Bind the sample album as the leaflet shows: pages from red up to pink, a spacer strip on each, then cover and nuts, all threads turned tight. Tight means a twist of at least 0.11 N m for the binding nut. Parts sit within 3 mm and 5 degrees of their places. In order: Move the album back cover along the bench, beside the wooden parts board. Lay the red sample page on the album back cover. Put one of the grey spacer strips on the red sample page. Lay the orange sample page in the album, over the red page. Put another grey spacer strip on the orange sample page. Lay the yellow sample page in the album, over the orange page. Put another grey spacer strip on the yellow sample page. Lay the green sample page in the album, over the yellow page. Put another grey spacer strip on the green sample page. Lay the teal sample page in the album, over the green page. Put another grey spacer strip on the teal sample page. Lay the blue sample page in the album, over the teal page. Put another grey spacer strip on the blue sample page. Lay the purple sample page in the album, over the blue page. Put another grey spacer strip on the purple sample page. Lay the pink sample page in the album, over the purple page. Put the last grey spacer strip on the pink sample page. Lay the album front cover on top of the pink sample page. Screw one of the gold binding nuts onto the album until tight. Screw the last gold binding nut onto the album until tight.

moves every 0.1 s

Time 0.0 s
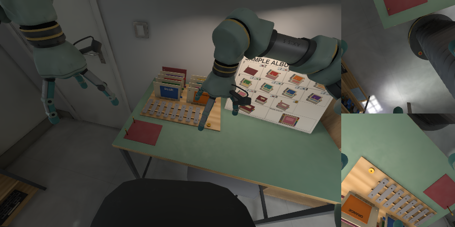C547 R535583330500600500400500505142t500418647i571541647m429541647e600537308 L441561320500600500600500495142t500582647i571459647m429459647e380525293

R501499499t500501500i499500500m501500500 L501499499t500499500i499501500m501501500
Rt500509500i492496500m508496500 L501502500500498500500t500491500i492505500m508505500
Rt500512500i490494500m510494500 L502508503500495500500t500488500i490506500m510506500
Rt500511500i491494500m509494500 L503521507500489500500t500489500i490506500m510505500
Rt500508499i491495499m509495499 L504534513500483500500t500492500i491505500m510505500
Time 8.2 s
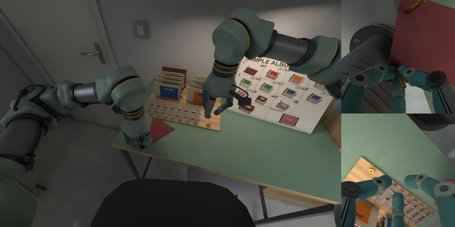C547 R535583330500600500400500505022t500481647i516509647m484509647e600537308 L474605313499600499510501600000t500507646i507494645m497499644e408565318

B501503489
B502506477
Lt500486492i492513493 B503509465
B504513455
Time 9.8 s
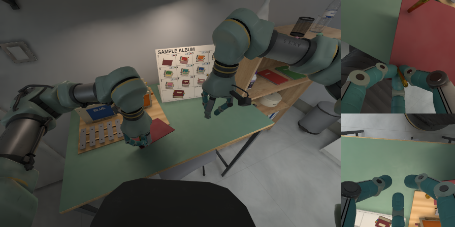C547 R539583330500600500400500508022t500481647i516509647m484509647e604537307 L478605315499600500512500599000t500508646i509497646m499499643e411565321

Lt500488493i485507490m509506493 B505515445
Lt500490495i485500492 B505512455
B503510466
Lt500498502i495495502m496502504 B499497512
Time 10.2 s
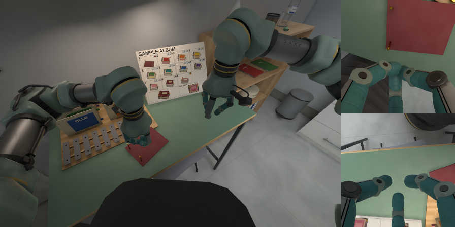C547 R538583329500600500400500507022t500481647i516509647m484509647e603537306 L477605313499600500511500599000t500507645i510502645m500496643e411565319

Li495495502
Lm497503503
Lt500495498i493499498m501504499
Lt500490495i487504494m507508495
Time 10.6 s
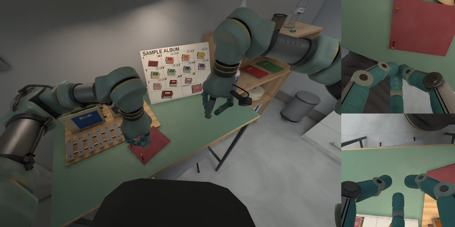C547 R537583329500600500400500506022t500481647i516509647m484509647e602537307 L476605312499600500510500599000t500507648i510498648m497495647e409565318

Lt500486492i483506490m512510491
Lt500485492i481507489m514511490
Li481507489
Lt500486491i481507488m514511489
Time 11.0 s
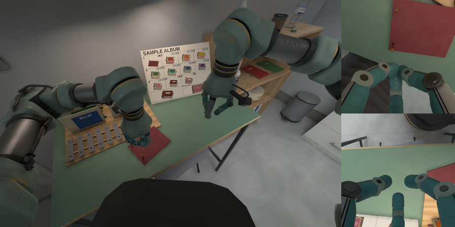C547 R537583329500600500400500506022t500481647i516509647m484509647e603537306 L476605312500600500510500599000t500506647i509499647m498495646e410565317

Lt500487492i482507489m513510490
hold
Lt500487492i481508488m513511489
Li482508487m513510489
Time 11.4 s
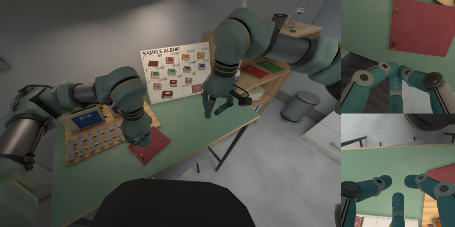C547 R537583329500600500400500506022t500481647i516509647m484509647e602537307 L476605313499600500510500599000t500506647i509499647m498495646e410565318

hold
Lt500487492i482507488
Lt500492495i488503493m507506495 B500500497
Lt500498498i495499498m500502499 B502502485
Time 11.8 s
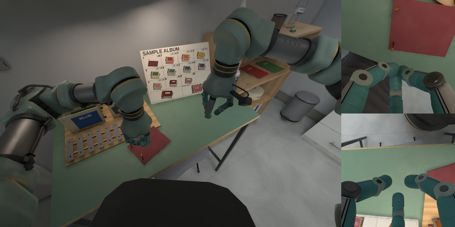C547 R538583329500600500400500506022t500481647i516509647m484509647e602537307 L477605313499600500510500599000t500506647i509499647m498495645e410565317

Lt500498498 B504503471
Li495500498 B505504463
B503503471
hold
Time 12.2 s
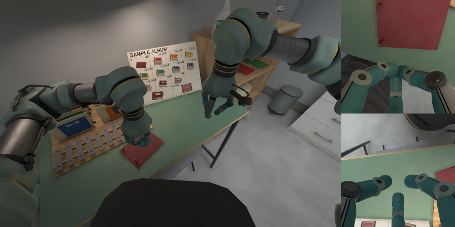C547 R532588330500600500400500505022t500481647i516509647m484509647e597542308 L471610313499600500509500600000t500507646i509498647m497494645e405570317

hold
hold
hold
hold
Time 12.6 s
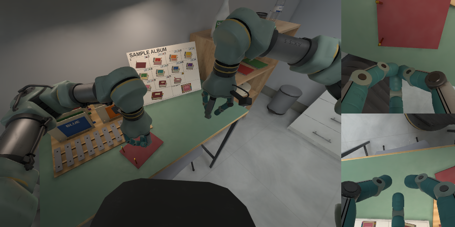C547 R532587330500600500400500505022t500481647i516509647m484509647e597542309 L471610313500600500509500600000t500507646i509498647m497494645e405570317

hold
L500501501500499500500t500499499i497499498m500501500
L499502502500497500500t500514502i509492501m487493503
L498506505501494500500t500529502i526482502m470484503
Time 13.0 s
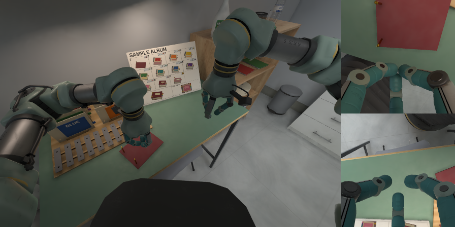C547 R532587330500600500400500505022t500481647i516509647m484509647e597542308 L471610313499600500507500600010t500514647i512494647m492491647e404570317

L497509507501492500500t500536500i532480500m464481501
L497511510502490500500t500528498
L496512511501489501500t500516498m485493498e494501497
L496512512501489501500i505497499e494501497
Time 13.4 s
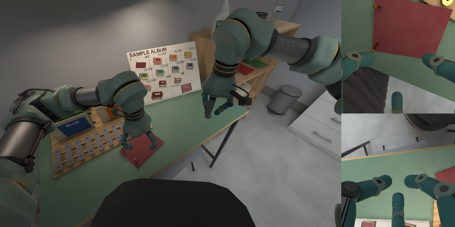C547 R532587330500600500400500505022t500481647i516509647m484509647e597542309 L470615317499600501495499600077t500547646i541477647m461475647e403572316

L496513512501489501500t500502500e495503497
L497513511502489500500
L497513511502489500500t500499500m500501500
L497512511502489500500i499500500
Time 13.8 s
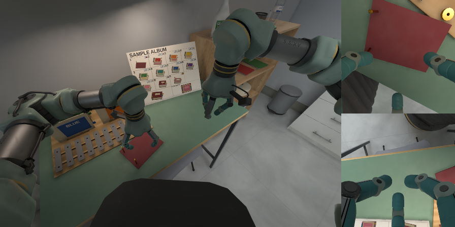C547 R532588330500600500400500505022t500481647i516509647m484509647e597542308 L469619321498600502483498599079t500548646i541477647m460475647e402574315

L497512512502489500500
L496513511501489500500t500499500m500501500e499504498
L496513512501489500500e497502498
L496513510501490501500e498502499
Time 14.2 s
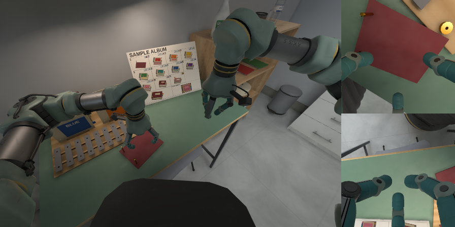C547 R532587330500600500400500505022t500481647i516509647m484509647e597542308 L467625326498600503468496595078t500547646i541477647m459476647e401576314

L497512509502492500500
L498513505501495500500
L499514503501497500500
L500515501
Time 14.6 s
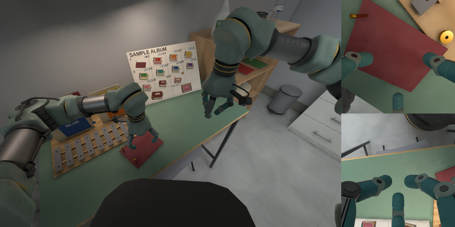C547 R532587330500600500400500505022t500481647i516509647m484509647e597542308 L467629329497600504463495593078t500547647i541477647m459476647e400578313

L500515500
L500515499
L499514499
L499512500
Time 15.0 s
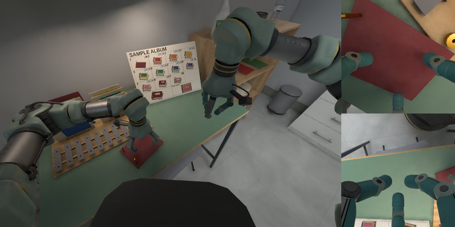C547 R532587330500600500400500505022t500481647i516509647m484509647e597542308 L467635329497600504462495592078t500547647i541477647m459476647e400581312

L499509499
L500507499
L500505499
L500504500
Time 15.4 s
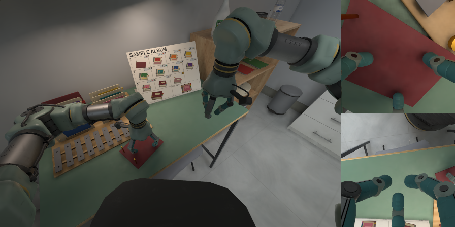C547 R532587330500600500400500505022t500481647i516509647m484509647e597542308 L466638329497600504462495592078t500547647i541477647m459476647e400583311

hold
L500501499
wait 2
Lm501500500
L500500499i499500500
hold
L500501499
L501501499
L503502499499502500500
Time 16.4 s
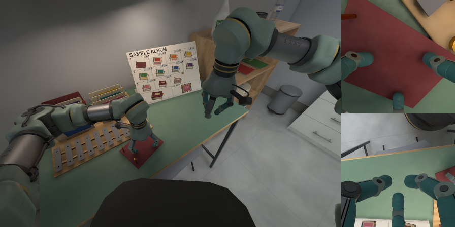C547 R532587330500600500400500505022t500481647i516509647m484509647e597542309 L466639329497600504462495592078t500547646i541477646m460477647e400584311

L506502499499504499500
L510502500498507498500m501500500
L513503500498509498500i497499500
L516503500497512498500m499499500
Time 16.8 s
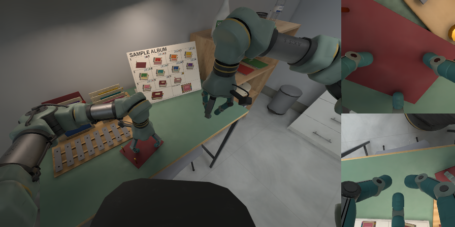C547 R532587330500600500400500505022t500481647i516509647m484509647e597542309 L470639330498600502470497595077t500547646i541476646m461477646e402584312

L519503500497513498500
L520502500497514498500i498500501
L520502499498514499500i500501500
L520501499498515499500t500500501
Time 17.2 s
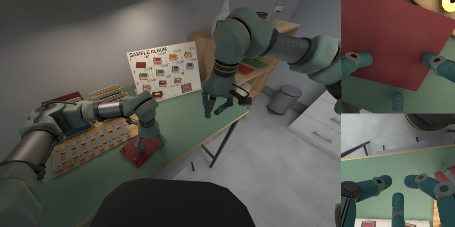C547 R532587330500600500400500505022t500481647i516509647m484509647e597542309 L475639330500600501483499599077t500546646i541476647m460477646e407584315

L520501499499514500500t500500501i499501500
L519501499499514499500i499501500
L518501499499513500500
L516500500499512499500
